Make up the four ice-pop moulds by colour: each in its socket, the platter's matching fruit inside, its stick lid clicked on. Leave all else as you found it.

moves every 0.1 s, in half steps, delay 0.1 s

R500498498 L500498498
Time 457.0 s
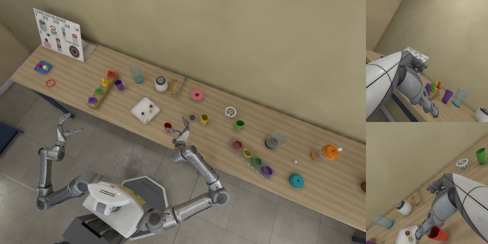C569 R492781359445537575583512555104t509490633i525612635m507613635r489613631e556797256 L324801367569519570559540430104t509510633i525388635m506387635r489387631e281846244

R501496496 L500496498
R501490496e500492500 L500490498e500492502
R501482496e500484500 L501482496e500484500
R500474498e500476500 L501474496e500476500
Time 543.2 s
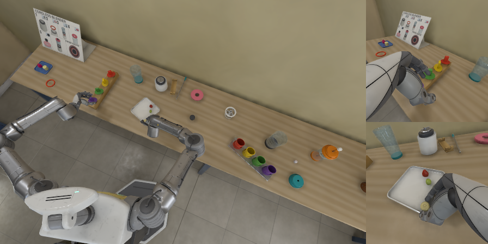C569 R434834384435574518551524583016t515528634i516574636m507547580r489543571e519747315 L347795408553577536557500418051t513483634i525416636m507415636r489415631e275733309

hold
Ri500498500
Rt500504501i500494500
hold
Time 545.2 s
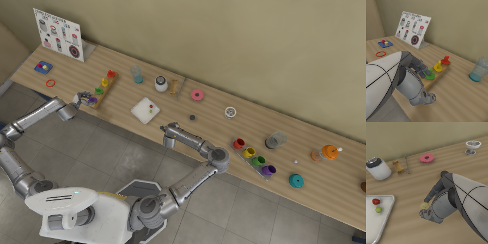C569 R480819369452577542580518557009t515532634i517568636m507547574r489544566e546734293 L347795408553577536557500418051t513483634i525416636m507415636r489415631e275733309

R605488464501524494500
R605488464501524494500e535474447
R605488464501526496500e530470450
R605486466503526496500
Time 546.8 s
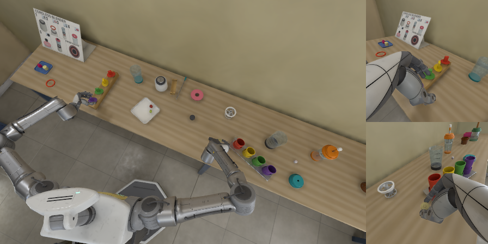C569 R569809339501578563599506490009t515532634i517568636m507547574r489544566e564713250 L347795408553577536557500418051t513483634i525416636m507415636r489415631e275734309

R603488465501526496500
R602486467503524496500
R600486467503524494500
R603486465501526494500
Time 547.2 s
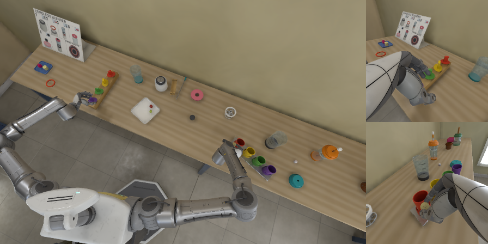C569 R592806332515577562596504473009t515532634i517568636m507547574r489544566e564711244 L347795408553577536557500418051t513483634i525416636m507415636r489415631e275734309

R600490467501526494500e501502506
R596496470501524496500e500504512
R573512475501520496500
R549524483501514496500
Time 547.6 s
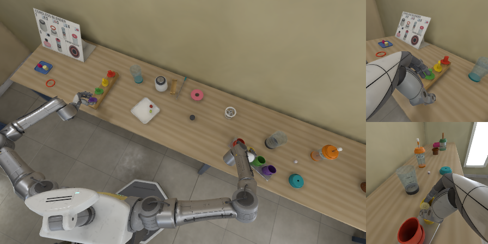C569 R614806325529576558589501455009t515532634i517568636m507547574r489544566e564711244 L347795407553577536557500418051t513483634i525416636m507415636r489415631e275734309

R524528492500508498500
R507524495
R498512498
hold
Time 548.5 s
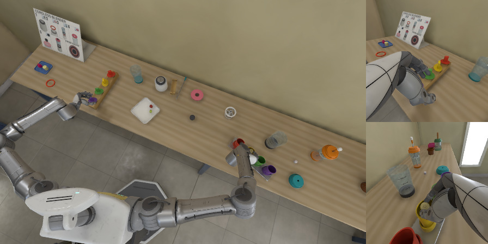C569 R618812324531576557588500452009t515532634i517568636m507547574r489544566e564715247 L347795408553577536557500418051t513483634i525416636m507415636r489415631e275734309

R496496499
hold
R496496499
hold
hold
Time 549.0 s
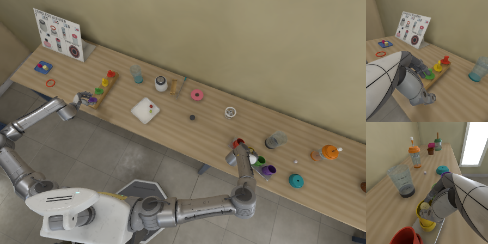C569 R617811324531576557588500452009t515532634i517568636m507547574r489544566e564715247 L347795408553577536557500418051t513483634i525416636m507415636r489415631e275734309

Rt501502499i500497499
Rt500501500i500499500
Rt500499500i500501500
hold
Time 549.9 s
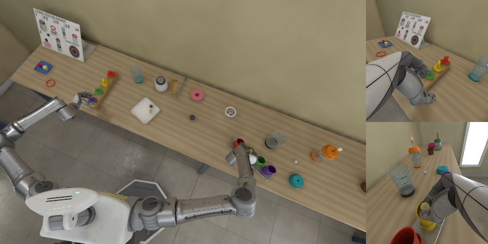C569 R617811324531576557588500452012t515530634i517570636m507547574r489544566e564715247 L347795408553577536557500418051t513483634i525416636m507415636r489415631e275734309

R475468506500498500500t500497500
R451458515500494500500t500499500
R421466526500492498500i500501500m500500502r500500501
R402482533500492498500t500502500r500499503
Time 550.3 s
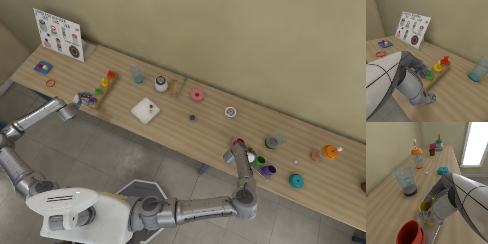C569 R610806326530576558589500454015t515528634i517571636m507547574r489544566e564712245 L347795408553577536557500418051t513483634i525416636m507415636r489415631e275734309

R393494538500490500500m499501504r500499504
R393500538500490500500i499499499m499500502r500499504
R393502536500490500500m500500502
R395504534502490500500i499499500m500500502r500500502e493518545
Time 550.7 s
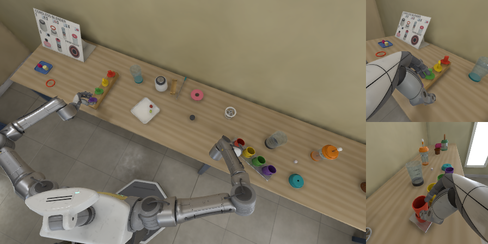C569 R588805335526576560592500460013t515530634i517571635m507547577r489543570e564713249 L347795408553577536557500418051t513483634i525416636m507415636r489415631e275734309

R395504536502490500500m500500502e489522555
R393506536500490502500m500500502
R393506536500490502500m500500502
R395506536500490500500
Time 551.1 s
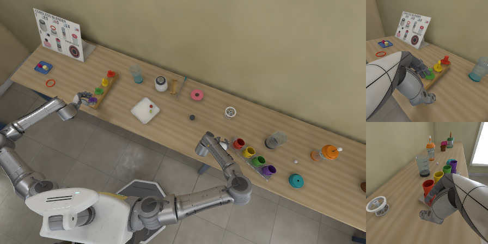C569 R566806343522576562594500467013t515530634i516571636m507547579r489543571e562717259 L347795408553577536557500418051t513483634i525416636m507415636r489415631e275734309

R395506536500488500500
R395508536500488500500
R395508534500490500500e469532572
R393508534500490500500
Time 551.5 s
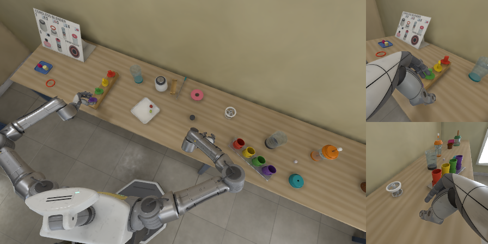C569 R544808352517576563597500474013t515530634i516571636m507547580r489543571e559724271 L347795408553577536557500418051t513483634i525416636m507415636r489415631e275734309

R395506536500490500500
R395506534500490500500
R395506536502490500500
R395506536502490500500
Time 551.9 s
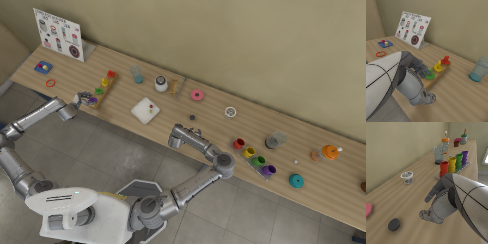C569 R522809361513576564598500481013t515530634i516571636m507547580r489543571e551731287 L347795408553577536557500418051t513483634i525416636m507415636r489415631e275734309

R395508536500490500500e438528571
R395506534500490500500e427504580
R395506534500490502500e416484584
R395506536500490502500e406472585
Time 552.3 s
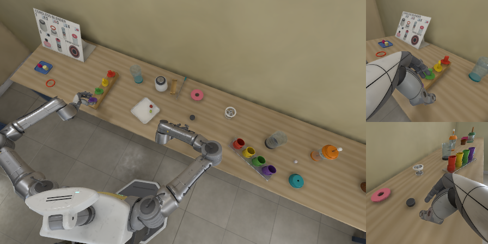C569 R500811369508576565599500488013t515530634i516571636m507547580r489543571e538736302 L347795408553577536557500418051t513483634i525416636m507415636r489415631e275734309

R397506535500490500500e406486572
R397506535500490500500e405486564
R398508533500490500500e407496554
R397508535500488500500
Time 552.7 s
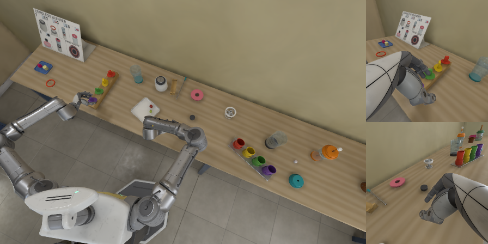C569 R478813378503575566600500495013t515530634i516571636m507547580r489543571e519732318 L347795408553577536557500418051t513483634i525416636m507415636r489415631e275734309

R397512535500488500500
R399512535500490502500
R402514533500490502500
R411518529500490500500
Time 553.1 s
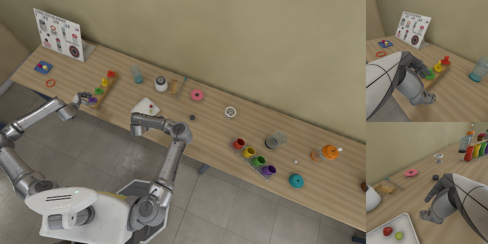C569 R456816386499576565600500502013t515530634i516571636m507547580r489543571e501735327 L347795408553577536557500418051t513483634i525416636m507415636r489415631e275734309

R428524523500492500500
R453522515502494502500
R481512505502496502500
hold
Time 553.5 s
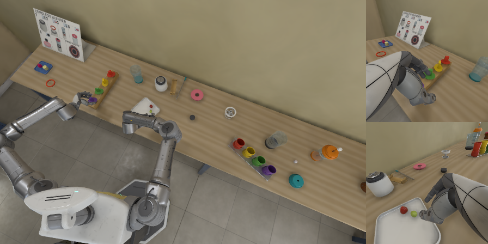C569 R442820392495576565600500507013t515530634i516571636m507547580r489543571e487740330 L347795408553577536557500418051t513483634i525416636m507415636r489415631e275734309

hold
hold
hold
hold
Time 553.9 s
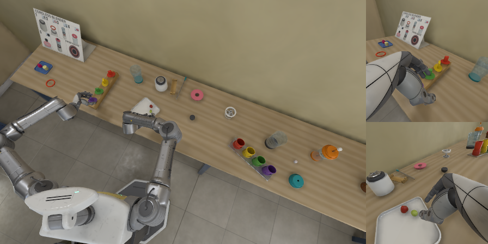C569 R442820392495576565600500508013t515530634i516571636m507547580r489543571e486740330 L347795408553577536557500418051t513483634i525416636m507415636r489415631e275734309

R503498496
hold
R505498497
hold
hold
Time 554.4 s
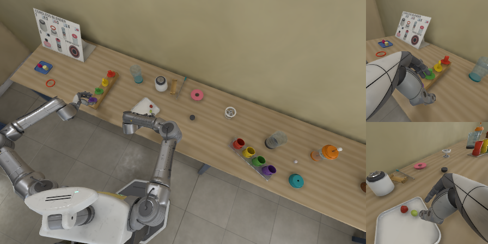C569 R443820391495576565600500508013t515530634i516571636m507547580r489543571e487740330 L347795408553577536557500418051t513483634i525416636m507415636r489415631e275734309

R500522516t500499500i500501500
R497544534i500502500
R497556544
R497554544t500499500
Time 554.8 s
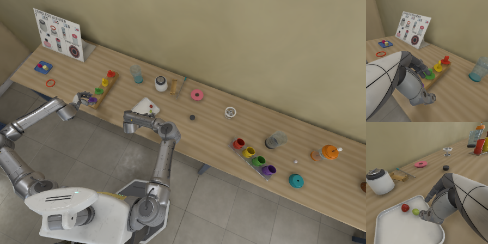C569 R442825395495576565600500508014t515529634i516572636m507547580r489543571e484743329 L347795408553577536557500418051t513483634i525416636m507415636r489415631e275734309

R498544536e452522499
R499528522
R500510510
hold
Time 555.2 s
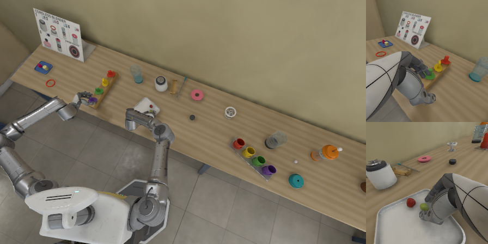C569 R442835403495576565600500508015t515528634i516573636m507547580r489543571e476748329 L347795408553577536557500418051t513483634i525416636m507415636r489415631e275734309

R504498499500500500500
hold
Rt500502500i500497500
Rt501505500i500494500
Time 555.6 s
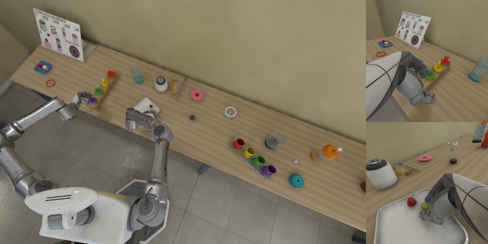C569 R442835404495576565600500508015t515528634i516573636m507547580r489543571e475749329 L347795408553577536557500418051t513483634i525416636m507415636r489415631e275734309

hold
Rt501504500i501493499
Rt501503500i501493499
Rt500499500i500498500
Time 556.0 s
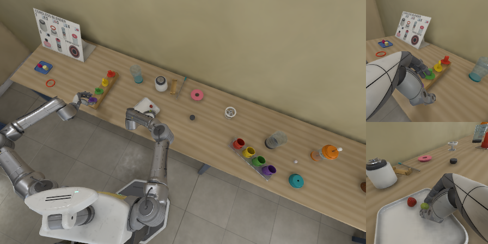C569 R442835404495576565600500508008t516533634i517567636m507547580r489543571e475749329 L347795408553577536557500418051t513483634i525416636m507415636r489415631e275734309

Rt500504499i500496499m500500498r500500499
Ri500497499m500500497r500500497
R503494496t501506499i501496499m500500496
R513472492500502500500m500500497r500500497
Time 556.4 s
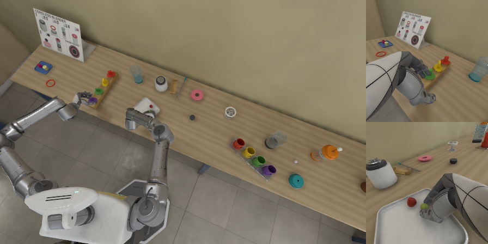C569 R442835404495576565600500508007t516533634i517565636m507547579r489543570e475749329 L347795408553577536557500418051t513483634i525416636m507415636r489415631e275734309

R531450485500504500500m500500497r500501497
R557446472500508500500m500500497
R583456460500512500500
R596468454500512500500
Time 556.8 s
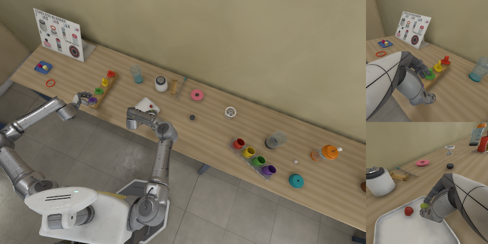C569 R450827399498576565600500504006t516534634i517565636m507547574r489544566e487740329 L347795408553577536557500418051t513483634i525416636m507415636r489415631e275734309

R600474453500512500500
R601478451500514500500
R601480451500514500500
R601480451500512498500
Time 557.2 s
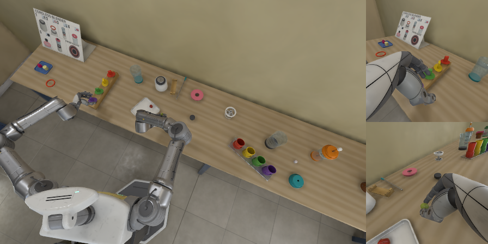C569 R468822391502575566600500496006t516534634i517565636m507547574r489544566e501735327 L347795408553577536557500418051t513483634i525416636m507415636r489415631e275734309

R601482451500512498500
R603482451498514500500
R602484453498514500500
R600484453500514500500
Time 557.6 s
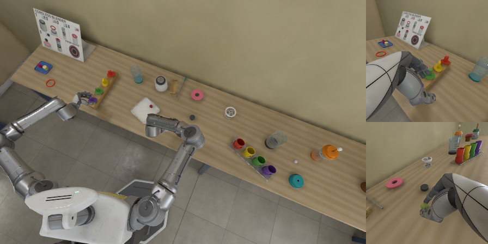C569 R488818380508575565599500487006t516534634i517565636m507547574r489544566e517730320 L347795408553577536557500418051t513483634i525416636m507415636r489415631e275734309

R601484451500514500500
R601484451500512500500
R600484453500512500500
R598484453500514498500
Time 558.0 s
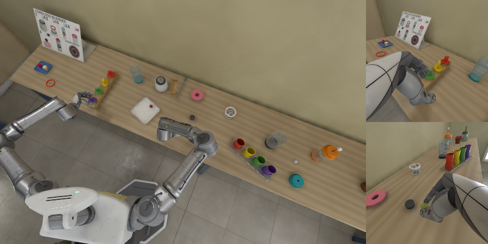C569 R509815370514575564598500479006t516534634i517565636m507547574r489544566e532724310 L347795408553577536557500418051t513483634i525416636m507415636r489415631e275734309

R598484453500514498500
R598484453500512500500
R600484453500512500500
R598484453500512500500
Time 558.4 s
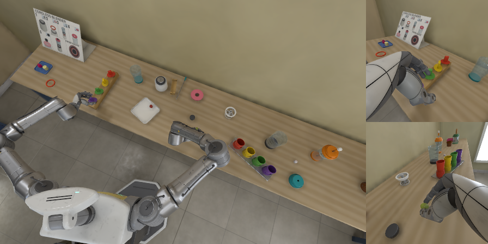C569 R530812360520575563595500470006t516534634i517565636m507547574r489544566e544719297 L347795408553577536557500418051t513483634i525416636m507415636r489415631e275734309

R598484453500514500500
R598484453500514500500
R598482453500514498500e531474442
R598482453500512498500e527472442
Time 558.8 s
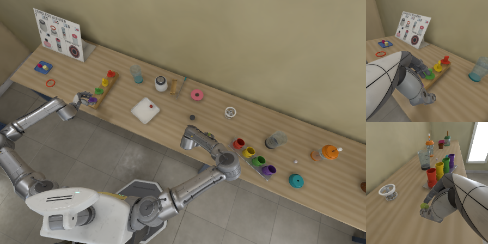C569 R551809349526575561592500461006t516534634i517565636m507547574r489544566e553714282 L347795408553577536557500418051t513483634i525416636m507415636r489415631e275734309

R598482453500512500500
R599484451500512500500
R596482452500512500500
R596484452500512500500
